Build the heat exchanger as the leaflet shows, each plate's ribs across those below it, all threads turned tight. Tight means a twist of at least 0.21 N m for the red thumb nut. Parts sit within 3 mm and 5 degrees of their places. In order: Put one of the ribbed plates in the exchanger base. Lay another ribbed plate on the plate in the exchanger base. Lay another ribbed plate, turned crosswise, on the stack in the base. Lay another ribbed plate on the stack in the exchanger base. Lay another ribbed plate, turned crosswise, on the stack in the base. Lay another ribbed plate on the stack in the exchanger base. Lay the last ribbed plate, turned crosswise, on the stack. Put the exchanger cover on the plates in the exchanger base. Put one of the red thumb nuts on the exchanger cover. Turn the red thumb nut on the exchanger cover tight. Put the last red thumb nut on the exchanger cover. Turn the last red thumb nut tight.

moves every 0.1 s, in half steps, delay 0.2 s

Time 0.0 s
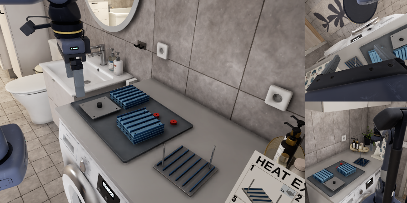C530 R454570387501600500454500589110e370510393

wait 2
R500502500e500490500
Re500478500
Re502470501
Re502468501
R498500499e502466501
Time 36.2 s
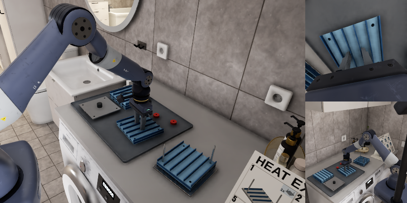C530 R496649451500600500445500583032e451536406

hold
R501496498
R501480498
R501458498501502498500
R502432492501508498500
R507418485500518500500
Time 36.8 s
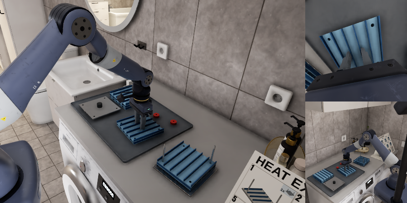C530 R496648451500600500444500583032e450535406

R515424478500528500500
R524438470500534500500
R529452461500538500500
R533462454500538500500
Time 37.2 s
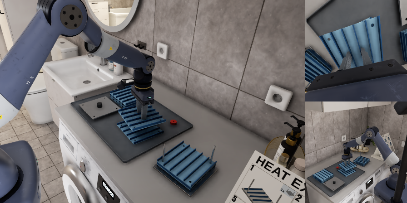C530 R498634449500600500453500588032e447528400

R538472451500538500500
R539482447500536500500
R539484447500536500500
R542484446500538500500
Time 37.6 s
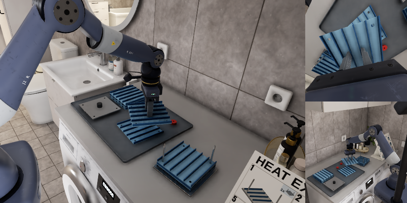C530 R506624439500600500484500599032e448524394

R539486447500538500500
R540490445500538500500
R542490446498538499500
R542492446498538499500
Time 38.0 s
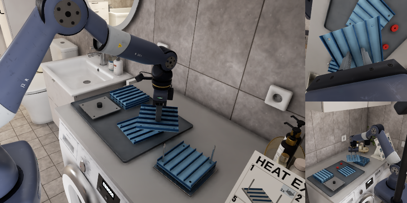C530 R514622430500600500508500600032e451524388

R540494445501538498500
R540496445501538498500
R540498445500538500500
R540500445500536500500
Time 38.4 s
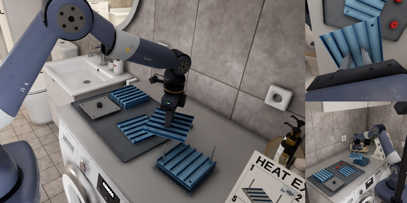C530 R524620417500600500540500592032e456525383

R543504442500536500500
R543506442498532499500
R536504452498520499500
R526504464501508498500
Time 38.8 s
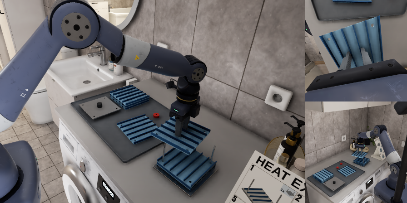C530 R534621405500600500564500576032e461529378

R514500481501502498500
hold
R498498499
hold
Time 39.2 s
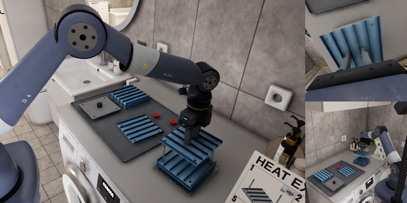C530 R540622397500600500571500570032e465532375

hold
hold
R497498501
hold
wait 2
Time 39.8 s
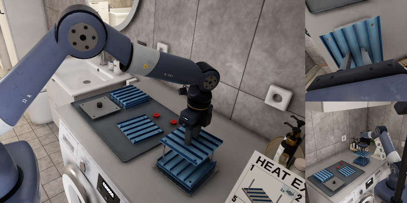C530 R540622397500600500571500570032e465532375

R496506499
R496512501
R497514501
R498514499
R499516497
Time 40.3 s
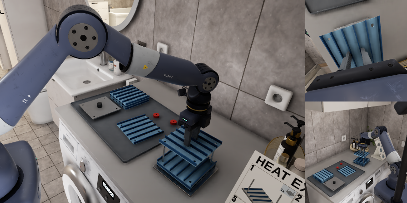C530 R540623397500600500571500570032e465532375

R499520497
R498524499
R498522499
R498512499
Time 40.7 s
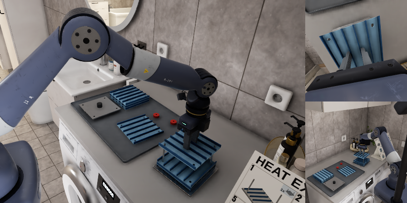C530 R540628397500600500571500570032e467534375

hold
hold
R499514497
R499532497
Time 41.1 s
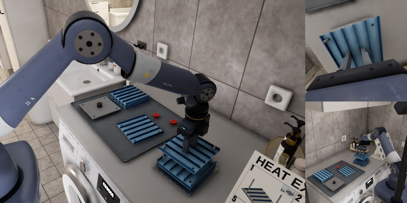C530 R540631397500600500571500570032e467535376

R498544499
R496548499
R496536499
R498522499
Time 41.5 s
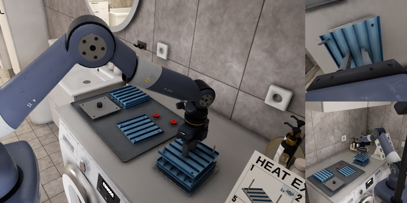C530 R540637397500600500571500570032e469538376

hold
hold
R499500497
hold
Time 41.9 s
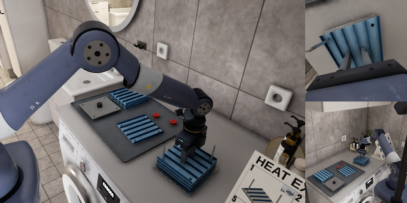C530 R540643398500600500571500570032e471540377

R499500497500500500516
hold
hold
hold
R498496499
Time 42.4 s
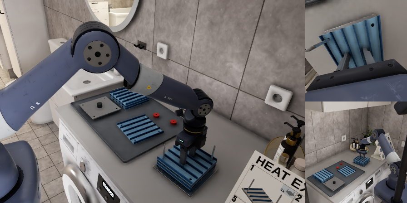C530 R540643397500600500571500570047e471540376

R498482499
R497468503
R487464515
R474470530500496500500
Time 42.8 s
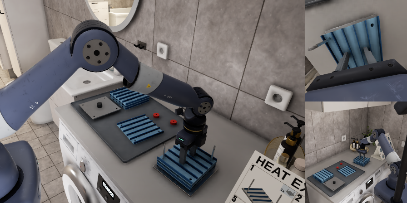C530 R540641397500600500571500570048e471540376

R462482541500484500500
R460492546500472500500
R461498544500466500500
R464500541500464500500
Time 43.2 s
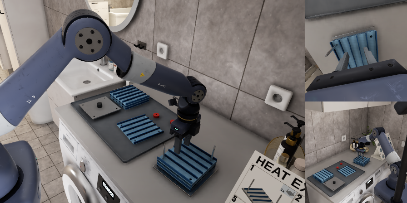C530 R534636405500600500565500576048e466535379

R464500541500464500500
R464502541500462500500
R465502539502464501500
R465504539502464501500
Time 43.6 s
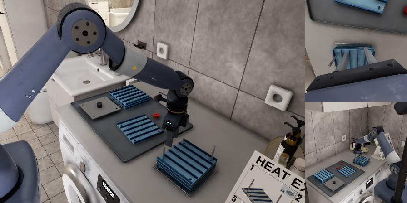C530 R526636414500600500542500591048e462532384

R465502539500464500500
R465502539500464500500
R465502539500466500500
R464502541500464500500
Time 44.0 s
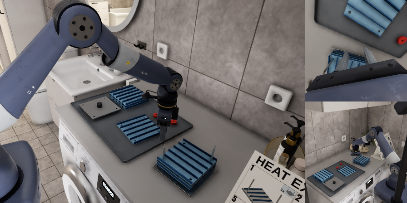C530 R519637423500600500516500599048e459531389

R464502541500464500500
R465504539501464503500
R467506538501464503500
R467506540500464500500
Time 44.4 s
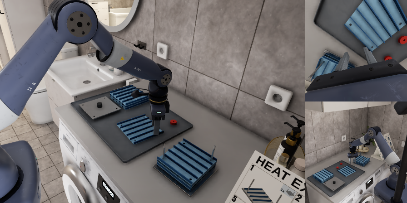C530 R511638433500600500489500599048e455530393

R465508539500464500500
R465510539502464501500
R464512541502466501500
R464516541500470500500
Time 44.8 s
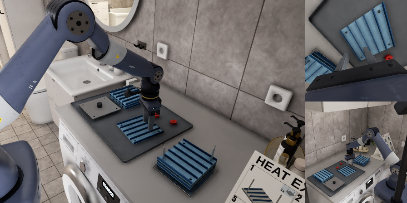C530 R505640441500600500465500594048e452531398

R468516534500480500500
R475512526
R488506513500498500500
hold
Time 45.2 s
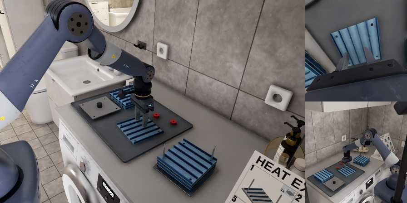C530 R497644450500600500445500584048e450533404

hold
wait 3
R499498496
hold
hold
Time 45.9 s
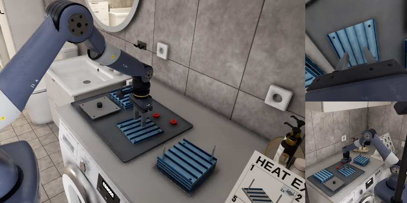C530 R496644452500600499445500583048e449533405

hold
R501510498503500499500
R503522499
R501526498
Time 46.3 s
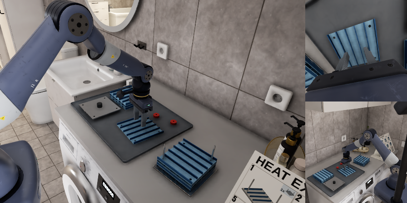C530 R496645451500600500445500583048e449533405

R500524500
R500522500
R499518497
R499508497
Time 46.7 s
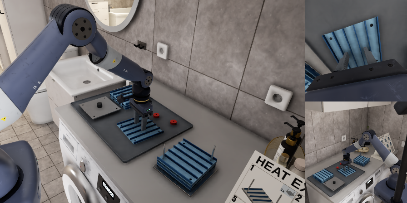C530 R496651452500600500445500583048e451536406

hold
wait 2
R499498497500500500460
R499498497500500500460
R499498497500500500460
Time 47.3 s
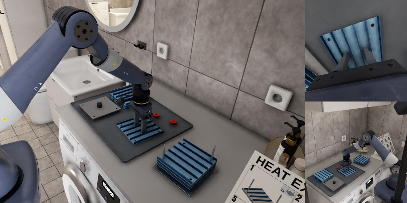C530 R496653452500600500445500583048e451538407

R499498497500500500461
hold
hold
R499488496
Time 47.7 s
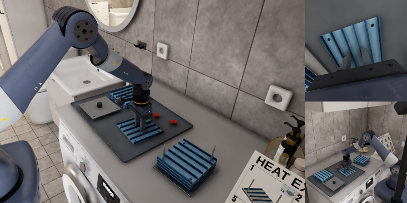C530 R496653452500600500445500583032e451538407

R501472496
R510452487
R523436467500498500500
R536432451500496500500
R546432441500494500500
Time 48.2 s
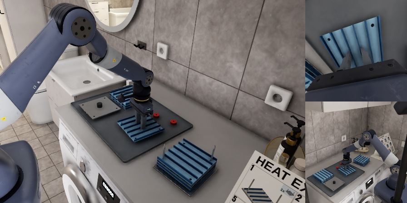C530 R497647451500600500445500583032e450535405

R549434436500492500500
R550436434500492500500
R550436432500492500500
R551436430500492500500
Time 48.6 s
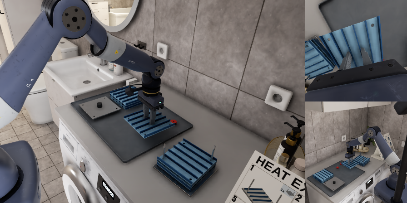C530 R507633439500600501441500581032e451528395

R554444429500492500500
R557456425500492500500
R560472420500492500500
R561492418498492499500
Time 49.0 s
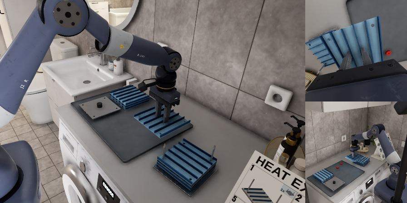C530 R519620424500600501436499577032e453524386

R560510422498492499500
R556524427500494500500
R545524443500496500500
R530518459
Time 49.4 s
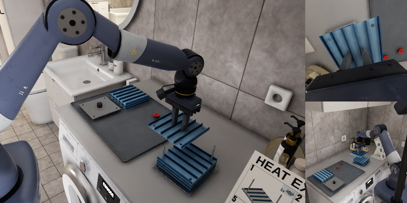C530 R532617407500600500431500573032e459527378

R516510476
R505502489501500498500
hold
hold
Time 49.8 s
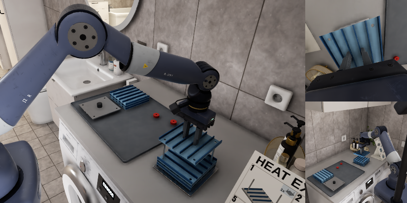C530 R540622398499600500430499571032e465532375

hold
hold
R497498501
R497498503
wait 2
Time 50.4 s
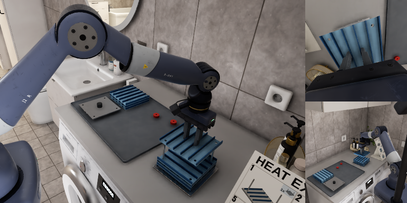C530 R540622397500600500430500571032e465532375

hold
R499504497
R499512497
R499514497
R497514497
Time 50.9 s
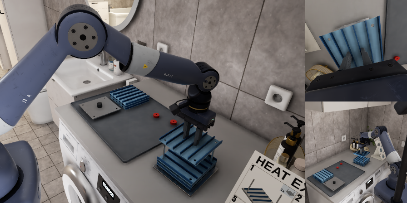C530 R540622398500600500430500571032e465532375

R497516497
R498520499
R498524499
R498524499
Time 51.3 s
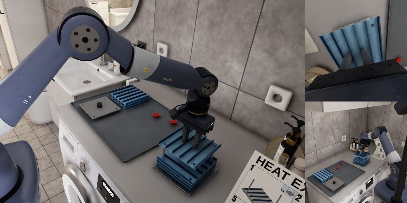C530 R540626397500600500430500571032e466533375

hold
R498500499
hold
hold
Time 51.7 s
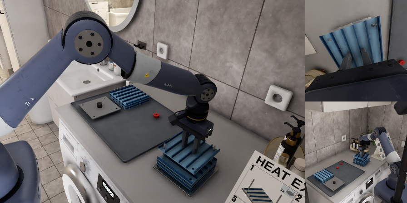C530 R540631397500600500430500571032e468535375

R499510497
R499524497
R498534499
R498534499
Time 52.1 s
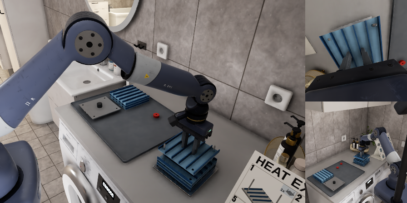C530 R540633397500600500430500571032e468535375

R498526499
R498516499
hold
hold
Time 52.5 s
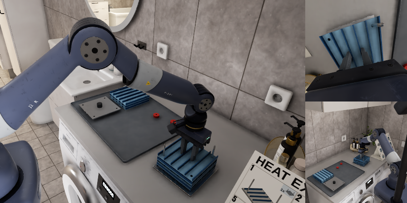C530 R540640397500600500430500571032e470538376

hold
R499500497500500500516
hold
hold
R498498499
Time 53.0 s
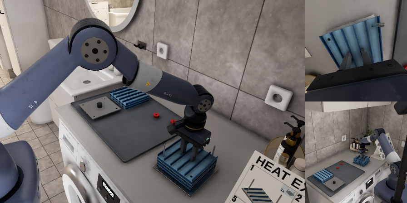C530 R540640397500600500430500571032e470539376

R498496499
R498480499
R497466503
R487462523
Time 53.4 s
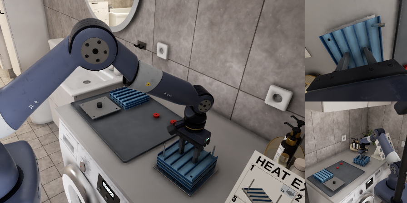C530 R540640397500600500430500571048e470539376

R476468545
R462482570503502499500
R452494588503502497500
R448498595504502495500
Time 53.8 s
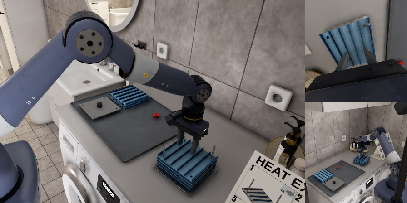C530 R537633402500600500430500571048e467535378

R446502599504502495500
R449502597506502495500
R448504599506502495500
R449504597506502494500
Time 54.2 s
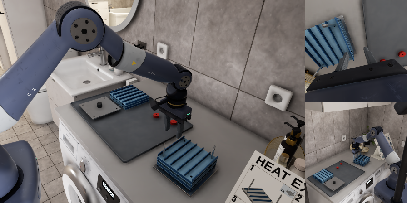C530 R527633423504600502431501572048e460532387

R449504597506502494500
R449502597506502495500
R449502597506502495500
R449504595506502494500
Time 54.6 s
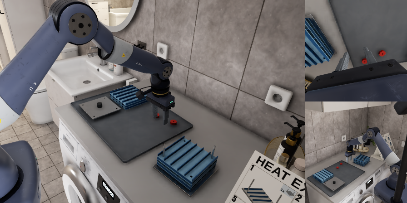C530 R516634445508599506432501574048e454531397

R449502597506502494500
R451502596506502495500
R449504597506502495500
R449504597506502494500
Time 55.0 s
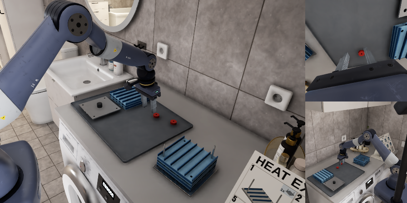C530 R504635467512599510434501575048e447534408

R449502595506502494500
R449502595506502494500
R451502596506502495500
R452502594506502495500
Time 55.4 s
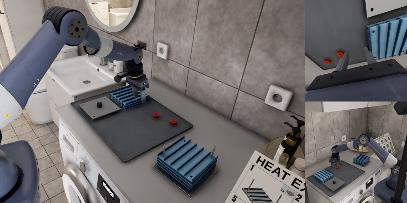C530 R493636488516598513435501576048e441540418

R455502584
R463502564
R477500541503500499500
R490498520
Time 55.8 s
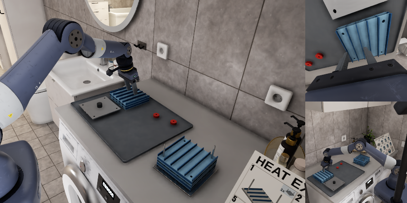C530 R483637509520597516436500577048e435551429

hold
hold
hold
hold
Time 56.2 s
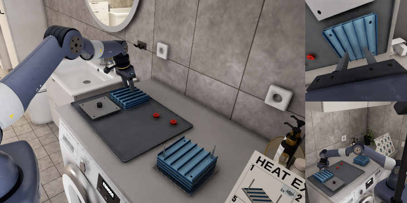C530 R480637515520597516436500577048e434556432

hold
R499496496
hold
R501498496
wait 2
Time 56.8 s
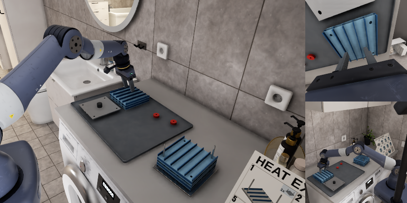C530 R480637515520597517436500577048e434555432

R499508497500502500500
R498520499
R498528499
R499526497
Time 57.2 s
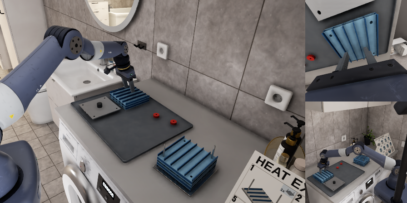C530 R480639515520597516437500578048e434556432

R499520497
R499516497
hold
hold
